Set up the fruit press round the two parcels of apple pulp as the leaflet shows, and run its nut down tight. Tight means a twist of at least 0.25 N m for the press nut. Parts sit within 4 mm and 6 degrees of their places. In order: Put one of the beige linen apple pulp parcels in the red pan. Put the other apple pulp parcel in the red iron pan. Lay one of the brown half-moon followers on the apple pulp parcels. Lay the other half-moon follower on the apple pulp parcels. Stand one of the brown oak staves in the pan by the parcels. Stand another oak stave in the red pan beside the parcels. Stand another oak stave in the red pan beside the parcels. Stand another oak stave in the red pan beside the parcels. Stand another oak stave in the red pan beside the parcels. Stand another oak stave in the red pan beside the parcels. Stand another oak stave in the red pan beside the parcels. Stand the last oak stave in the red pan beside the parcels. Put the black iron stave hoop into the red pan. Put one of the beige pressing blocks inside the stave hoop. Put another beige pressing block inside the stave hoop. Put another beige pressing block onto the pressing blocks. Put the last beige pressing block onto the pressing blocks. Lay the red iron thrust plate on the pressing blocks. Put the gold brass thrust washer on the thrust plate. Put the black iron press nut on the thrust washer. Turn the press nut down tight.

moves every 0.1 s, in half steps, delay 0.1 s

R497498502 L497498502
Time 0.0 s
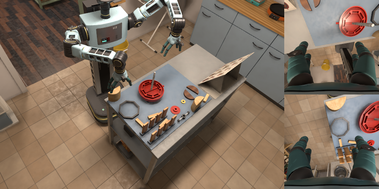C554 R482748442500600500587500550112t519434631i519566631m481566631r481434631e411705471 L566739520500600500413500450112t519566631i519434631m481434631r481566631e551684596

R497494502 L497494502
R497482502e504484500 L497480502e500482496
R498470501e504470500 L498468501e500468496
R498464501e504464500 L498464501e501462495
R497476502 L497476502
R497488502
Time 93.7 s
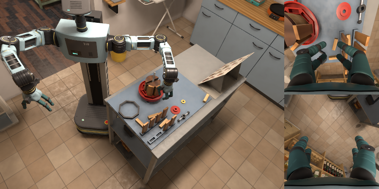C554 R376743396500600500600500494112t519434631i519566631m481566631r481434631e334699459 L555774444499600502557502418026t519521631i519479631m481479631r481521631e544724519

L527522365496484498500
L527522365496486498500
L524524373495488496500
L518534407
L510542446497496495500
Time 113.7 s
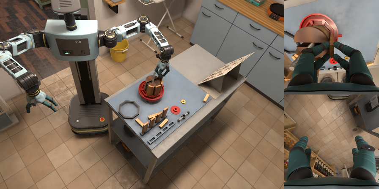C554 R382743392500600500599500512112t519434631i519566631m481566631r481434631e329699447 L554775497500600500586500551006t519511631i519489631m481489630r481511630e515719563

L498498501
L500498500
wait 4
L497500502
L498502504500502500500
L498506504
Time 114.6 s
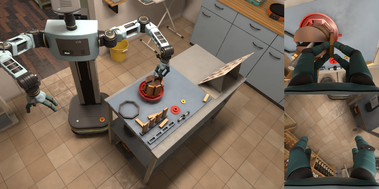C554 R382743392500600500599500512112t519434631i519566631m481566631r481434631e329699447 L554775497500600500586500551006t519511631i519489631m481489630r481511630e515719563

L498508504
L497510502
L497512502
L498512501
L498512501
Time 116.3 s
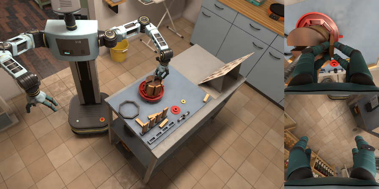C554 R382743392500600500599500512112t519434631i519566631m481566631r481434631e329699447 L554782497500600500586500550007t519512631i519489631m481488630r481511630e515719563

Lt500505500i500495500m500496500r500505500
Lt500508500i500491499m500492500r500509500
Lr500507500
Lt500504500i500495500m500495500
hold
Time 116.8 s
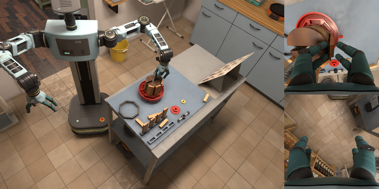C554 R382743392500600500599500512112t519434631i519566631m481566631r481434631e329699447 L554782497500600500586500550023t519520631i519481631m481481631r481519631e515719563

hold
L498494504
L499480503500502500500
L503458505500504500500e499506503
L513428511500510500500
L524402514500518500500
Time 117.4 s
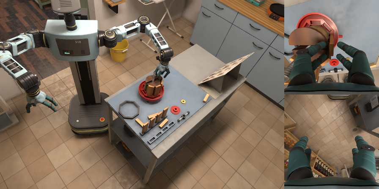C554 R382743392500600500599500512112t519434631i519566631m481566631r481434631e329699447 L554779497500600500587500549026t519521631i519479631m481479631r481521631e515719563

L525390495500528500500
L517394465500536500500
L492432422500542500500
L471472390500546500500e545508417
L457506368500550500500e545516405
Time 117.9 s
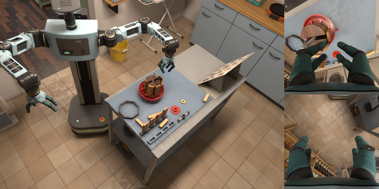C554 R382743393500600500599500512112t519434631i519566631m481566631r481434631e329699447 L558759493499600500595501531026t519521631i519479631m481479631r481521631e519718557

L452518364499552498500e540522401
L449522363499554498500
L448524364499556498500
L448524364497556499500
L448524364497556499500
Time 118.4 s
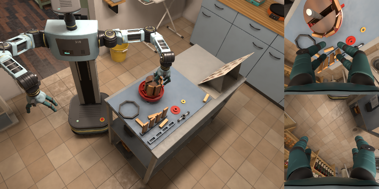C554 R382743392500600500599500512112t519434631i519566631m481566631r481434631e329699447 L549762465500600501600500494026t519521631i519479631m481479631r481521631e527722536

L448524364497556499500
L448526364497556499500
L449526363497554499500
L448524361497552499500
L448524361499548498500
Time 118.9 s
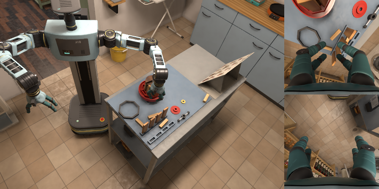C554 R382743392500600500599500512112t519434631i519566631m481566631r481434631e329699447 L538768436499600501589501455026t519521631i519479631m481479631r481521631e527726510

L448526364498544497500
L452540375498538497500
L457556393496532498500
L470568427496522498500
L484568461496512498500
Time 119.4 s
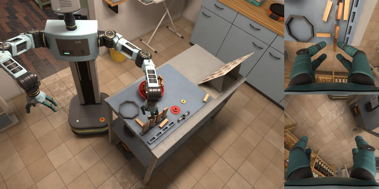C554 R382743392500600500599500512112t519434631i519566631m481566631r481434631e329699447 L528775408499600501571502429026t519521631i519479631m481479631r481521631e514729483

L495548487
hold
hold
hold
hold
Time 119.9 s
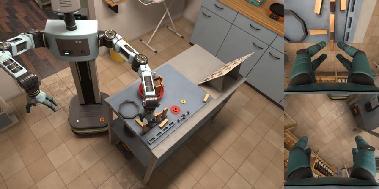C554 R382743392500600500599500512112t519434631i519566631m481566631r481434631e329699447 L526785402500600500567500426026t519521631i519479631m481479631r481521631e510732478

L498516504
L498534504
L498542504
L497536502
L497522502
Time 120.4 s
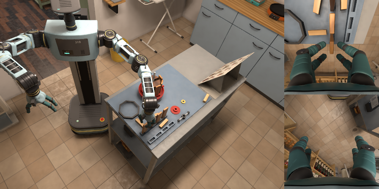C554 R382743392500600500599500512112t519434631i519566631m481566631r481434631e329699447 L526789402500600500567500426026t519521631i519479631m481479631r481521631e510734478

hold
hold
L498498504
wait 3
L498498504
hold
hold
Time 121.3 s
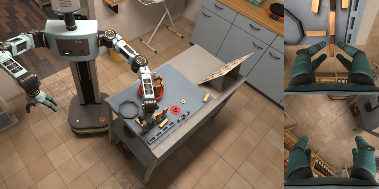C554 R382743392500600500599500512112t519434631i519566631m481566631r481434631e329699447 L526792402500600500567500426026t519521631i519479631m481479631r481521631e510735478

Lt500496500i500505500m500504500r500496500
hold
Lt500496500i500505500
Lt500496500i500505500m500504500r500496500
Lt500496500i500505500m500504500
Lt500496500i500505500m500504500r500496500
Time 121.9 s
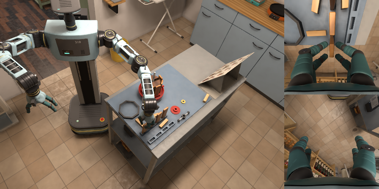C554 R382743392500600500599500512112t519434631i519566631m481566631r481434631e329699447 L526792402500600500567500426016t519517631i519484631m481483631r481517631e510735478

Lt500496500i500505500m500504500r500496500
Lt500495500i500505500m500504500
Lt500501500i500500499m500504501r500496501
Lt500498499i500505498m500503499r500497499
L498498504t500492496i500514494m500511495r500489495
Lt500486494i500522490m500518491r500482491
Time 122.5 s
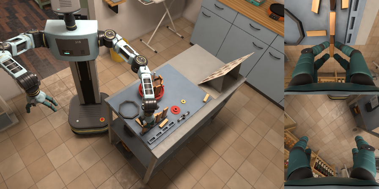C554 R382743392500600500599500512112t519434631i519566631m481566631r481434631e329699447 L526792402500600500567500426010t519514631i519487631m481487632r481513631e510735478

L498494504t500484493i500523488m500521489r500479489
L498480504r500480490
L496462505
L493442516500496500500t500486494
L490430531500492500500
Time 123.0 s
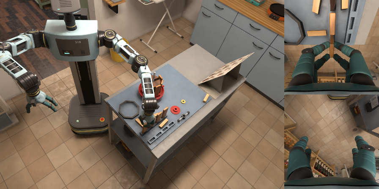C554 R382743392500600500599500512112t519434631i519566631m481566631r481434631e329699447 L526790403500600500567500426006t519512630i519489631m481489630r481511630e510734478

L483434572500482500500
L477444610500472500500
L473454638501462502500
L471458648501456502500
L470460649502452503500
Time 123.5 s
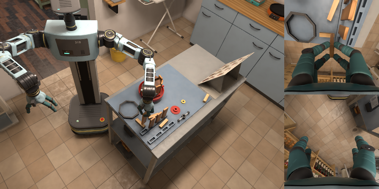C554 R382743392500600500599500512112t519434631i519566631m481566631r481434631e329699447 L523777417501600498577498436006t519512631i519489631m481489630r481511630e522731495

L469460647504448502500
L467460648505444504500
L467460648505440504500
L468460650502438503500e492460636
L470460649502436503500e479468632
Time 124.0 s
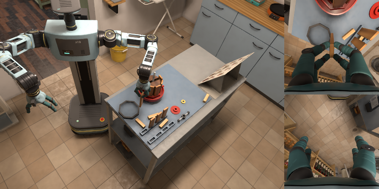C554 R382743392500600500599500512112t519434631i519566631m481566631r481434631e329699447 L517769448501600499595498470006t519512631i519489631m481489630r481511630e528724524

L470460649502434503500
L473460647503432505500
L484456645504430502500
L500448641504430502500
L526440630504432502500e424498613
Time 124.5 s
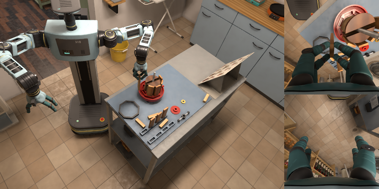C554 R382743392500600500599500512112t519434631i519566631m481566631r481434631e329699447 L513761479501600498599499517006t519512631i519489631m481489630r481511630e520718555

L551434618502432503500e430502586
L578430600502434503500e448498558
L596426588503434501500e460472534
L608426576503438501500e470454520
L610434568502438499500e485452502
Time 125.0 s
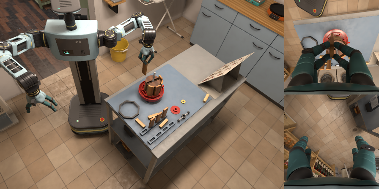C554 R382743392500600500599500512112t519434631i519566631m481566631r481434631e330699447 L524747502500600499579501561006t519512631i519489631m481489630r481511630e506717573

L601478553502442499500
L585530532502444499500
L554586506501450497500
L522618483501454497500
L498634469501458497500e508516498
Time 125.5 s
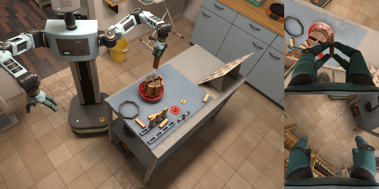C554 R382743392500600500599500512112t519434631i519566631m481566631r481434631e330699447 L544746511499600500547501588006t519512631i519489631m481489630r481511630e504711574

L488634468501464497500e512514493
L490614474499476498500e515514489
L490588483e511510491
L493554492
L496524498499498498500
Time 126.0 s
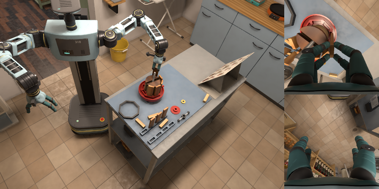C554 R382743392500600500599500512112t519434631i519566631m481566631r481434631e329699447 L544772505500600500526500597006t519512631i519489631m481489630r481511630e506713572

hold
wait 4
L498500501
hold
hold
L498498501
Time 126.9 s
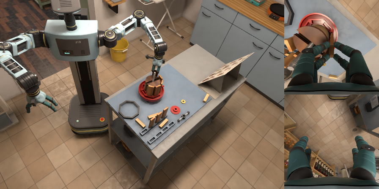C554 R382743392500600500599500512112t519434631i519566631m481566631r481434631e330699447 L544775505500600500525500597006t519512631i519489631m481489630r481511630e507714572

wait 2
L498500501
L498502501498500501500
L497506499
L498508501
L497510502
L497512502
